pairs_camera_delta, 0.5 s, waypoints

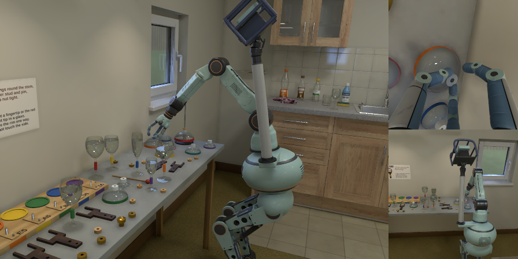R -253 40 2031, -59 79 18, -62 -58 52, 30, tips 0 -10 147, 25 14 147, -27 15 147. Base. Camera 611, 4 -97 -24

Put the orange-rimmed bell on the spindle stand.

position x=+19 y=-82 z=-15 rotation rx=+0.2 ry=-4.0 rz=-1.0 grip=-15 thumb thumb_x=+0 thumb_y=+2 thumb_z=+0 index index_x=+0 index_y=+0 index_z=+0 middle middle_x=+6 middle_y=-5 middle_z=-1 | base forward=+0 left=+0 turn_left=+0.0
